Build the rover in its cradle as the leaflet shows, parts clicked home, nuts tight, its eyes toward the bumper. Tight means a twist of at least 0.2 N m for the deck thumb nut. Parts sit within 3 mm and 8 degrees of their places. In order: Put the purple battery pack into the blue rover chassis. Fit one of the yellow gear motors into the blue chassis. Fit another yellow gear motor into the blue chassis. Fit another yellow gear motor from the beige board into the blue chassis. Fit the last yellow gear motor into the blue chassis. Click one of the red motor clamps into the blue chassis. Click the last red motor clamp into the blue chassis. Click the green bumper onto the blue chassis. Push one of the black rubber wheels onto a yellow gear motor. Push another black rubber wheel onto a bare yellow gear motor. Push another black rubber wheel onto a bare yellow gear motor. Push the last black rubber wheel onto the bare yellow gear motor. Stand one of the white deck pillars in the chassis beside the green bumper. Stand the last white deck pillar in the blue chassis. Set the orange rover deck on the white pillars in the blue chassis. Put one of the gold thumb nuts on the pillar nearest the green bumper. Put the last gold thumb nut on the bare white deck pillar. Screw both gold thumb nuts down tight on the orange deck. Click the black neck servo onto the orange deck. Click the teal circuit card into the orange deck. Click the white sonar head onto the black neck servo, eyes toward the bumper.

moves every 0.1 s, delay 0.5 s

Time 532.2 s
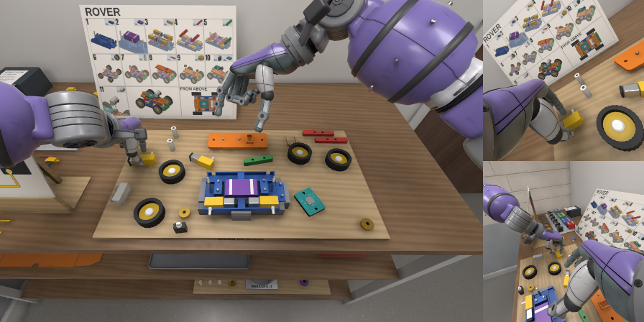C551 R502566331468575443419509558052t515501624i515592625m507544575r490541566e585547292 L442603339499600501511501401016t515475624i516431626m506457573r490459564e391526268 E500550

R500484504483505508500
R500485504483504507500
R500484504483505507500
R500483504483505508500e500502500
R501484504483505508500
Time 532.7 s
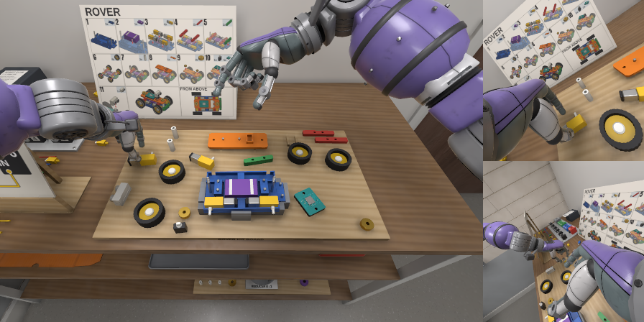C551 R501557333455553428422516561052t515501624i515592625m507544575r490541566e582548293 L442600339500600500509500400017t515475624i515430626m506457574r490459566e391526267 E500550

R501484504483505508500 L500500500
R500485504483505508500
R499488505483505508500
R499492506484505507500
R498498507486504506500
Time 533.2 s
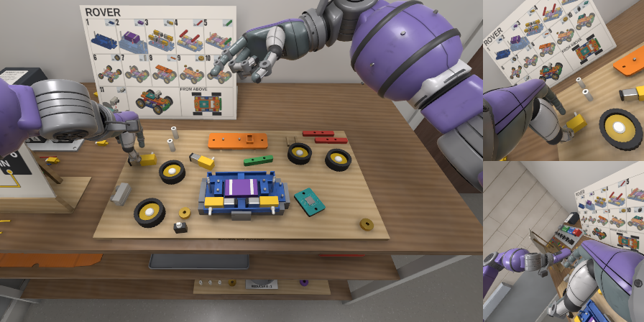C550 R501546335442519421425525561052t515501624i515592625m507544575r490541566e580549294 L442600339500600500509500400017t515475624i515430626m506457574r490459566e391525267 E500550

R498504507489503505500
R499504505494502503500
hold
hold
hold
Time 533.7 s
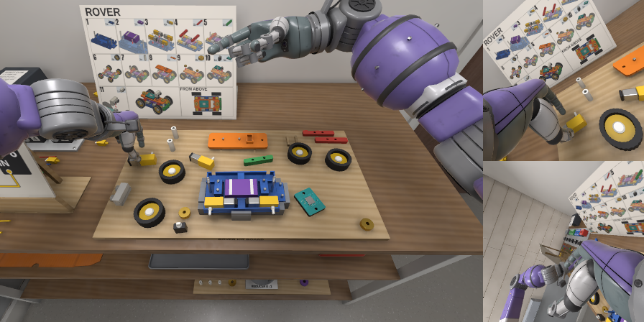C551 R500539338434488425427533559052t515501624i515592625m507544575r490541566e580554292 L442600339500600500509500400017t515475624i515430626m506457574r490459566e391525267 E500550

L500507500500498500500
L500514501500496500500t500497500i500503500
L500517501500496500500t500495500i500506500
L500515500t500495500
L500510500t500495500i500506500
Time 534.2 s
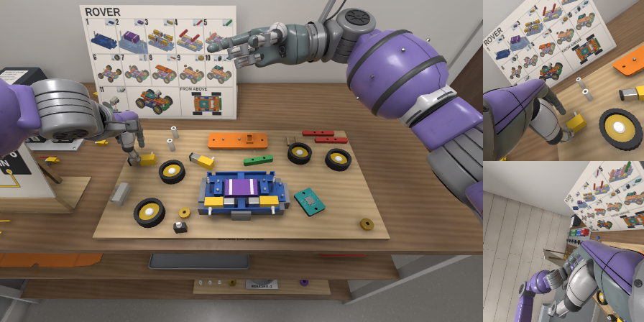C550 R500540340433480428427535558052t515501624i515592625m507544575r490541566e579555292 L442600339500600500509500400017t515475624i515430626m506457574r490459566e391525267 E500550

Lt500496500i501506500
L500500500t500496500i501506500
Lt500499499i500503499
Lt501489497i502512496m500500499r500500499
Lt502478492i503521491m500500497r500500497
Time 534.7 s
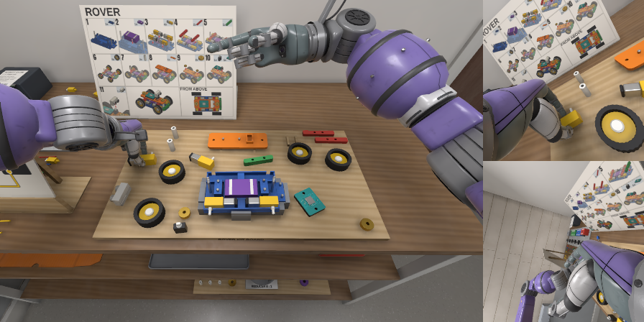C551 R500540340433480428427535558052t515501624i515592625m507544575r490541566e579555292 L442607339500600500514500401009t515470624i515436626m506457574r490459566e392528269 E500550

R497501500 L500498500t503471489i505526488
R485502502 L501490500500503501500m500500497r500500497
R473504504 L503481500499506503500i505526488m500500497r500500497
R469505501e483500506 L505480499499511505500m500500497e501486499
R475506497e490502502 L507484498499515507500m500500497r500500497e502486501
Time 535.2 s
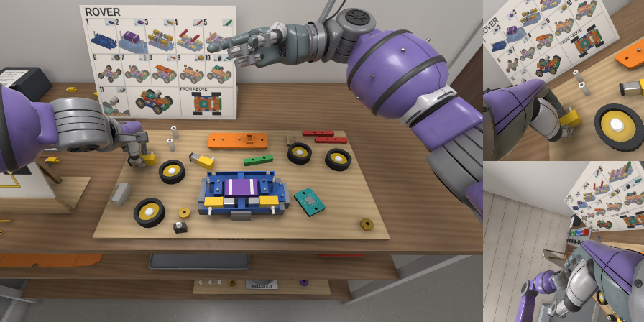C551 R500540340433480428427535558052t515501624i515592625m507544575r490541566e579555292 L442607339500600500513500401006t515469624i516440625m506457573r490459565e392528269 E500550

R486504496e496502500 L509485497498518508500
R495502498 L509486497498518508500m500500497r500499497
L509486497498518508500
L508487497498518508500
L508486497499518508500t503472488m500500497r500499498
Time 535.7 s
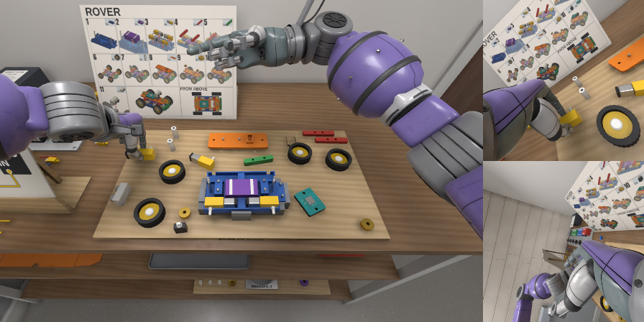C551 R489542340434480428427535558052t515501624i515592625m507544575r490541566e573556294 L443600339493600500499500400005t515468624i516440625m506456569r490459560e393523269 E500550

L508486497499517508500
L508485497500517508500
L507486497502517508500t503473489m500499499r500499500e499497498
L506487497503517508500e498499497
L506486496504517508500
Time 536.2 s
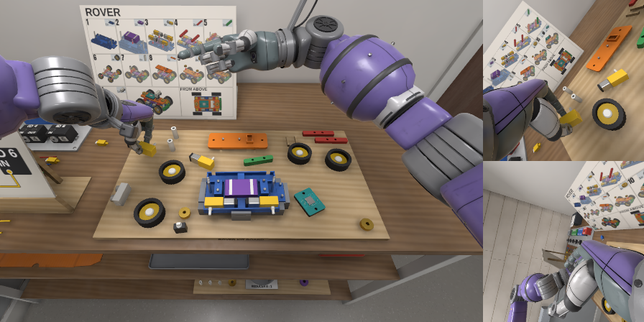C551 R487542340433480428427535558052t515501624i515592625m507544575r490541566e572556294 L447593337478598501467494406005t515468624i516440625m506456565r490458557e394518269 E500550

L506485497505517508500
L506485496506517508500
L505486496506516508500
L505486496505516508500
L505487497505516508500e496502495
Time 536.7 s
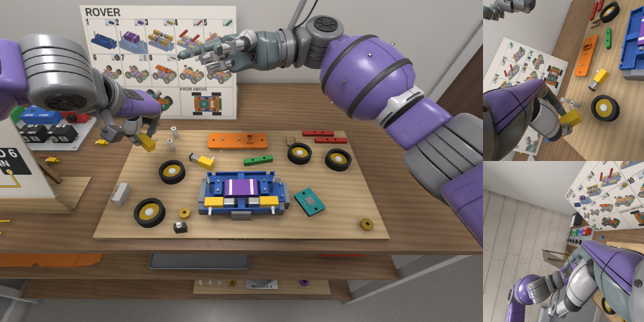C551 R487542340433480428427535558052t515501624i515592625m507544575r490541566e572556294 L450586336467594512443491418005t515467624i516440625m506455563r490457556e394516269 E500550

L505486497506517508500
L505487496506517508500
L505486496505516508500
L505487496505516508500
L504487497505517508500e495503493
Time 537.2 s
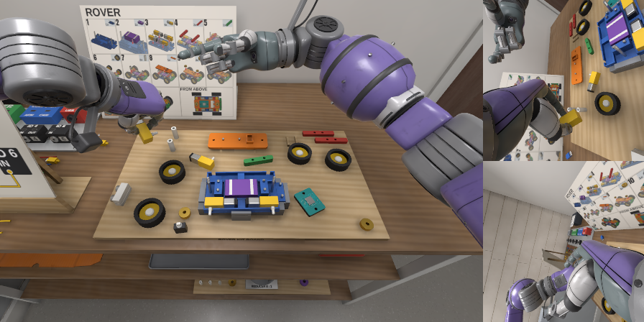C550 R487542340433480428427535558052t515501624i515592625m507544575r490541566e572556294 L453577335460585534421487440005t515467624i516440625m507455563r490457556e392514266 E500550

L504486497506517508500
L504486497506516508500
L504485497506517508500
L503487497505516507500
L502492498503510504500
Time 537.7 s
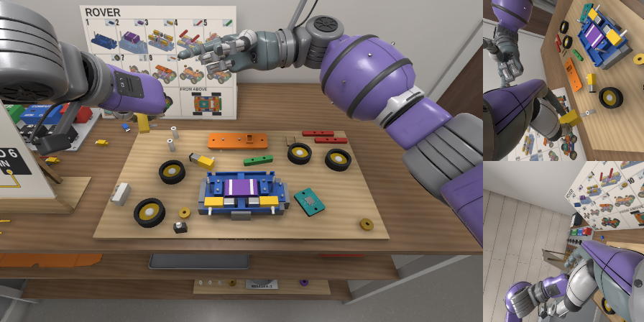C550 R487542340433480428427535558052t515501624i515592625m507544575r490541566e572556294 L456569334462574555409480465005t515467624i516440625m507455563r490457556e390514262 E500550

hold
hold
hold
L501495499502507504500e498502498
L503489497505513507500e497504496
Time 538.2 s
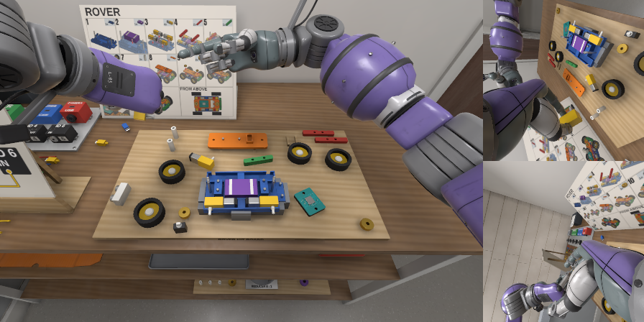C550 R487542340433480428427535558052t515501624i515592625m507544575r490541566e572556294 L458562333470564571405470487005t515467624i516440625m507455563r490457556e388513258 E500550

L504486497506517508500
L504486497505517508500t504473488
R500500501 L503485498506517508500
L503486497506516508500e497503495
L503486497506517508500e497503495
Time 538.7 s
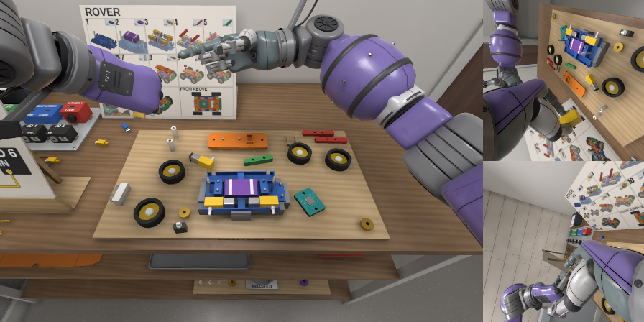C551 R487542340433480428427535558052t515501624i515592625m507544575r490541566e572556294 L458560333474560575406466495005t515467624i516440625m507455563r490457556e387514258 E500550

L503487498505517508500e499500497
L503486499505517508500e498500497
L503486498506517508500e499499497
L503486498506517508500
L503486498506516509500
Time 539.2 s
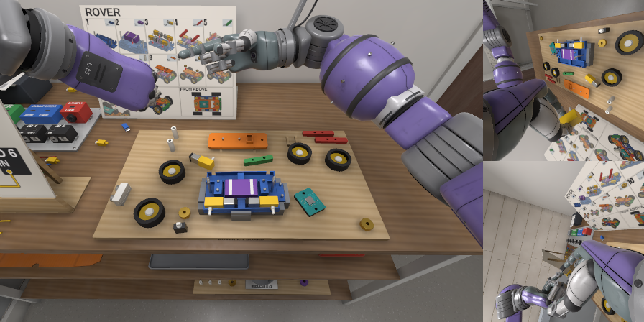C551 R487542340433480428427535558052t515501624i515592625m507544575r490541566e572556294 L461553332489550586413453516005t516467624i516440625m507455563r490457556e386514255 E500550

L503486498506516509500e500501501
L503485499506517508500e500504502
L502486499505517508500e501500502
L503487499505517508500
L504487499506517508500
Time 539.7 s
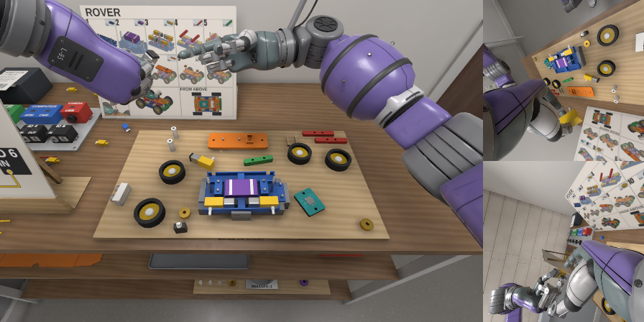C550 R487543340433480428427535558052t515501624i515592625m507544575r490541566e572556294 L463545331511540591431437537005t516467624i516440625m507455563r490457556e385514253 E500550

L505490498507517507500
L505494498508516506500
L506498498509516506500
L508503497509516505500
L509507497510516504500
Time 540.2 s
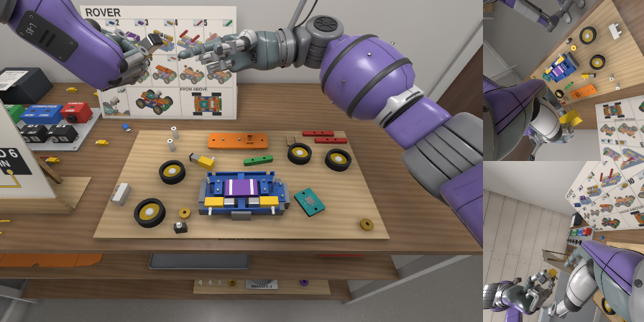C550 R487543340433480428427535558052t515501624i515592625m507544575r490541566e572556294 L465538330532535588452426547005t516467624i516440625m507455563r490457556e386514254 E500550

L510508497510515504500
L510508498509514503500
L513508505507511502500
L515507511504506501500
L510504509
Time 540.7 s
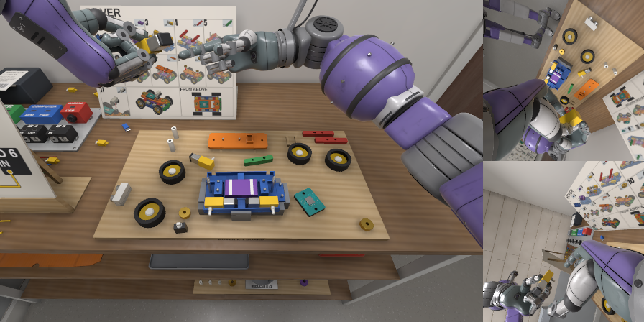C551 R487543340433480428427535558052t515501624i515592625m507544575r490541566e572556294 L470537328553527580475415545005t516467624i516440625m507455563r490457556e386515255 E500550

L504502503
hold
hold
R504496497505498498500
R507493494510497495500
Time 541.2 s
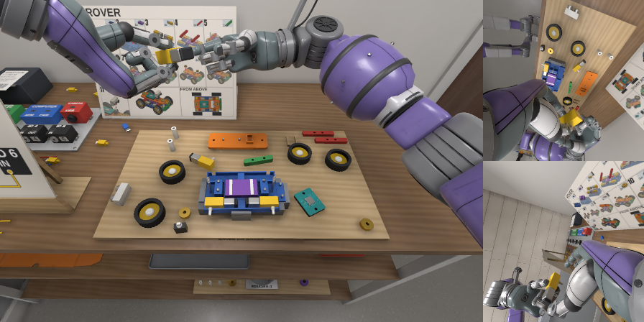C551 R487543340433480428427535558052t515501624i515592625m507544575r490541566e572556294 L477540330567520572486409538005t516467624i516440625m507455563r490457556e387517258 E500550

R509494493515496493500
R508499493517495493500
R507506495517495493500
R505511496517495492500 L500499502499499500500e501495500
R504514496517495492500 L499495506496496499500
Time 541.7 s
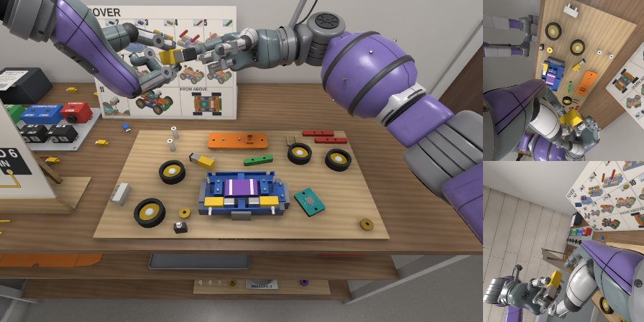C551 R488542339434485426426534559052t515501624i515592625m507544575r490541566e572555294 L477540331567520572486409538005t516467624i516440625m507455563r490457556e387517259 E500550

R504514495517495492500 L499491511492492498500
R504515496517495492500 L499491515489488497500
R504516496517495492500e505492500 L499495515488486496500
R503516496517495492500e506493499 L499503513487486496500
R503515495517495492500e507495499 L500510511487486496500
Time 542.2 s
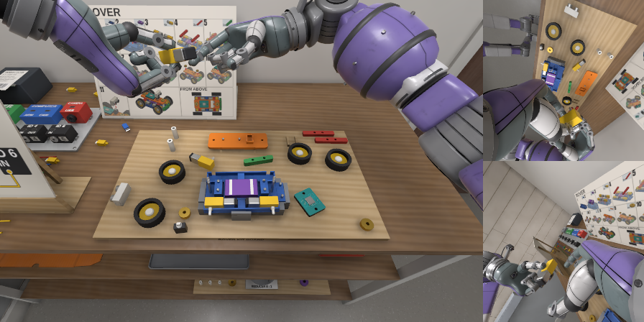C551 R492546336442519421425525562052t515501624i515592625m507544575r490541566e575549296 L477539332565521573485410540005t516467624i516440625m507455563r490457556e388515260 E500550

R503517495517495492500e507498498 L500517509487486497500
R503516495517495493500e509497497 L500519508487486497500
R503516495518495493500 L501521507487486496500
R503516495518495492500 L500522508487485496500
R503516494517495492500 L500521508488486496500
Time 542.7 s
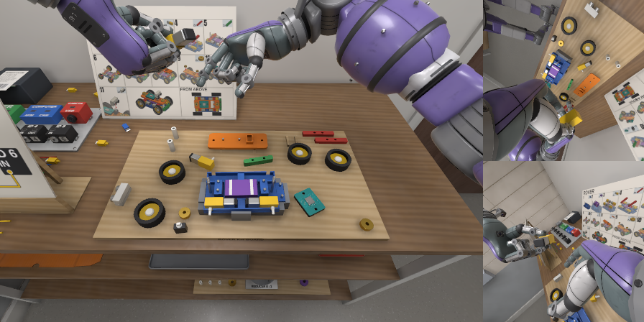C550 R495555334454551427423517561052t515501624i515592625m507544575r490541566e578546295 L476540339549535580468422553005t516467624i516440625m507455563r490457556e393512266 E500550

R503516494517495492500 L500521508487486496500
R504517494517495492500 L500522508487486496500e509499510
R503517494517495492500 L500521508487486496500e509500510
R504517494517495493500 L500521508487486497500
R504517493517495493500 L499521508487486497500
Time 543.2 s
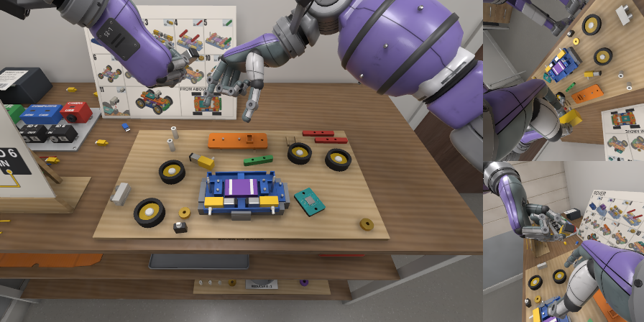C551 R497564332467575442419509558052t515501624i515592625m507544575r490541566e582545294 L475550343532549581451436559005t516467624i516440625m507455563r490457556e396512270 E500550

R504517493517495492500 L500522508487486496500
R504517492517495492500 L500521508487486496500
R505516492517495492500 L500521509488486496500
R505517492516495493500 L499522509488486496500
R504518494512496495500 L499522509487486496500e510507510
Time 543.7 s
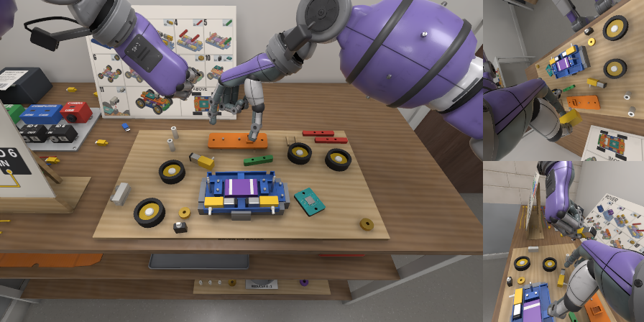C551 R500574329484594469415503552052t515501624i515592625m507544575r490541566e588545291 L474563347515568572430456556005t516467624i516440625m507455563r490457556e401514277 E500550

R502519496508497496500 L499522509487486496500e512507512
R501513498504499498500 L500521509488486497500e512507511
L499522509487486497500e513510512
Re501497500 L499521510487486496500e512512511
L499521510488486496500e512513510
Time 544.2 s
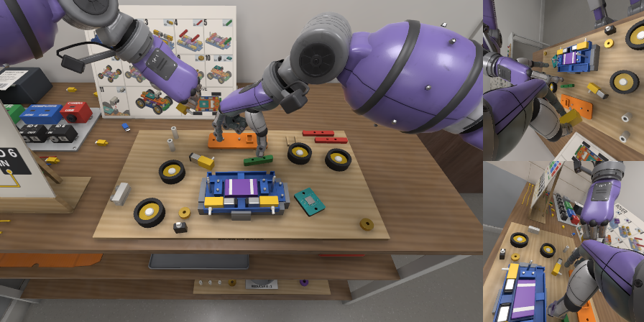C550 R502584327498600496411500545052t515501624i515592625m507544575r490541566e592546288 L474575351504583556414474545005t516467624i516440625m507455563r490457556e406518282 E500550

L499521511488486496500e514514511
L498522511487486496500e515516511
L498520512487486496500e517515511
L498521513488486496500
L498521512488486497500
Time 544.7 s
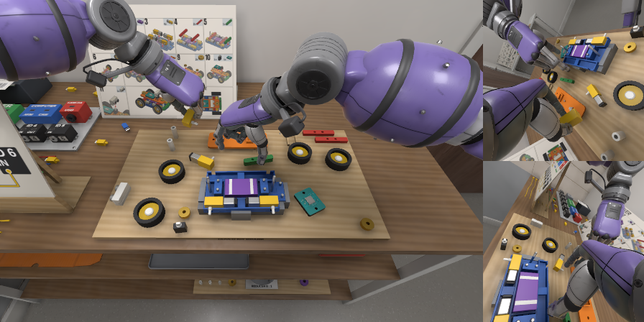C550 R503587326500600500410500544052t515501624i515592625m507544575r490541566e593547288 L473587355498593536404488526005t516467624i516440625m507455563r490457556e412523288 E500550

L498521511488487497500
L499521510491490497500
L499521507494493498500
L499514503
hold
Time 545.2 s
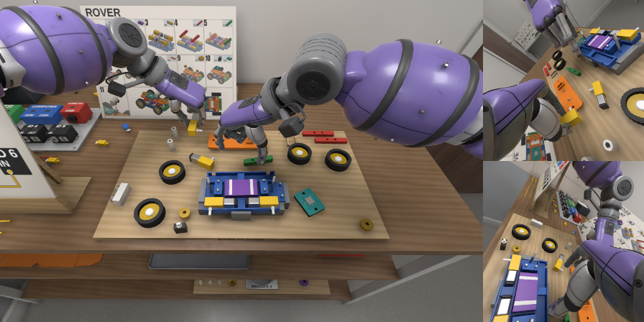C551 R503587326500600500410500544052t515501624i515592625m507544575r490541566e593547288 L472598361499599512400499502005t516467624i516440625m507455563r490457556e421532293 E500550

hold
hold
L502489499500496500500
L504478496500492500500
L507474493500487500500e477472492
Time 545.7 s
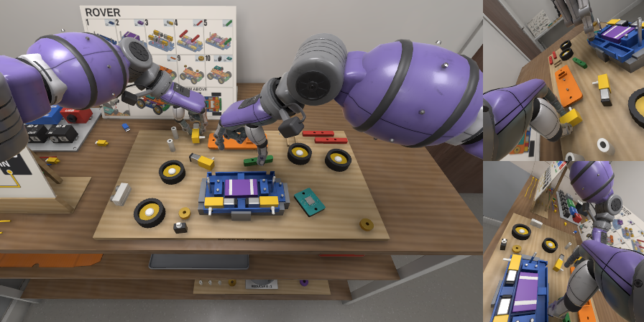C551 R503587326500600500410500544052t515501624i515592625m507544575r490541566e593547288 L472606363501600502400502491005t516467624i516440625m507455563r490457556e428539296 E500550

L508480490500483500500
L506484488500481500500
L502486487500480500500
L495490486500480499500
L489493486500480499500
L484495485500480499500e482476483
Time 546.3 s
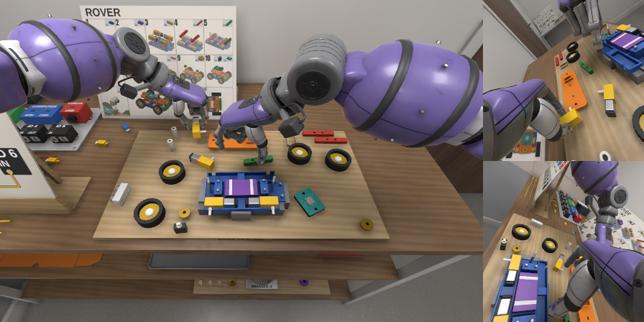C550 R503587326500600500410500544052t515501624i515592625m507544575r490541566e593547288 L474598361501600502403501477005t516467624i516440625m507455563r490457556e420529293 E500550

L482496485500480500500e483480483
L481498485500480500500e485484484
L481499485499480500500e486487484
L481500486499480500500e485492484
L481502487500480500500e482504484
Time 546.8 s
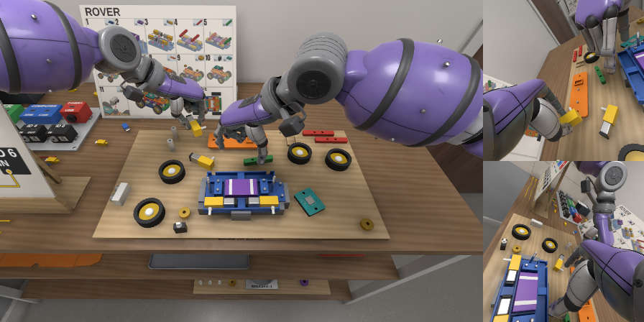C551 R503587326500600500410500544052t515501624i515592625m507544575r490541566e593547288 L472592354500600503417502444005t516467624i516440625m507455563r490457556e410516285 E500550

L481504490500480500500e479516484
L480508491500479500500e479526485
L479509494500479500500e483524487
L479512494500479501500
L479512495500480501500
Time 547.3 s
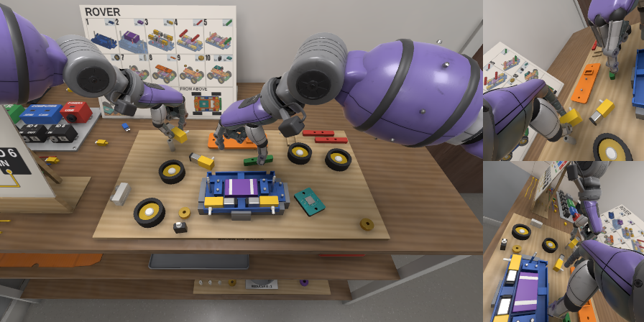C551 R503587326500600500410500544052t515501624i515592625m507544575r490541566e593547288 L462592346499600502441502419005t516467624i516440625m507455563r490457556e401511276 E500550

L480513494500480500500
L480513494500480500500
L481514495501481500500
L485516496500485500500
L490517497500490500500
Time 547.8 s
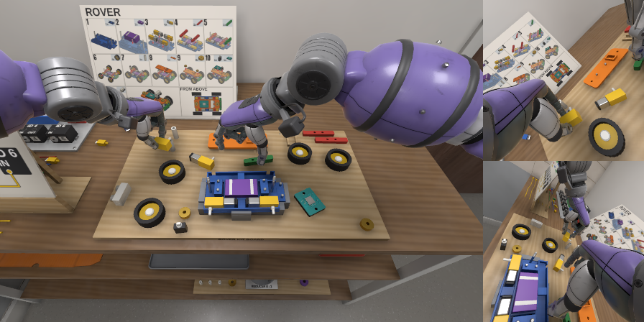C551 R503587326500600500410500544052t515501624i515592625m507544575r490541566e593547288 L451596342498600502475502403005t516467624i516440625m507455563r490457556e393521270 E500550

L495510499500495501500t504474490i505527488
L498504500
hold
hold
hold
